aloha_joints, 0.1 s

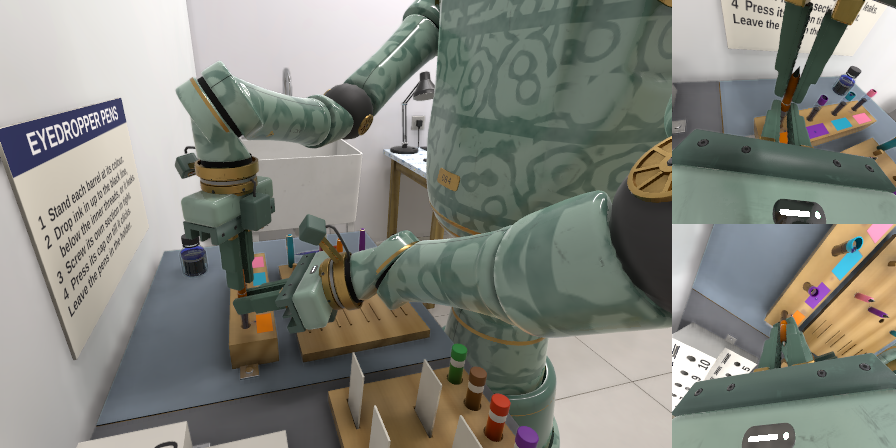R joints 51 -15 -48 59 71 -127 133, 470 65 120, 0 -1 -100, -62 -78 0, 9. L joints 54 35 -109 102 -23 -63 -52, 464 68 83, 85 -41 -33, -43 -90 1, 11. Torso joints 451. Base. Camera 451 496 367, -23 -89 -39, -97 25 0
[0.944, 0.605, -1.894, 1.785, -0.400, -1.104, -0.905, 0.10, 0.886, -0.254, -0.831, 1.023, 1.238, -2.212, 2.314, 0.08, 0.451, 0.000, 0.000, 0.000]

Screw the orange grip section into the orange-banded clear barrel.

[0.947, 0.606, -1.895, 1.786, -0.392, -1.103, -0.910, 0.00, 0.918, -0.233, -0.891, 1.007, 1.292, -2.173, 1.787, 0.22, 0.451, 0.000, 0.000, 0.000]
